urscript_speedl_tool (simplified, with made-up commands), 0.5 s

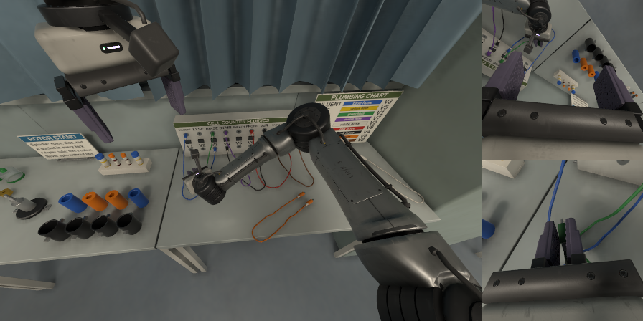R -188 500 383, -55 47 69, 78 1 62, 12. L -143 128 207, 0 100 0, -76 0 -65, 94. Base. Camera 605, 0 74 67, 100 0 0

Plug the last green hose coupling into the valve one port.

right: speedl(in_tool([0.032, 0.059, 0.109, -0.61, -0.05, 0.32]), a=5)
right: rq_move(255)
left: speedl(in_tool([0.000, 0.000, 0.000, 0.00, 0.00, 0.00]), a=5)
left: rq_move(0)
set_base([0.000, 0.000, 0.000])
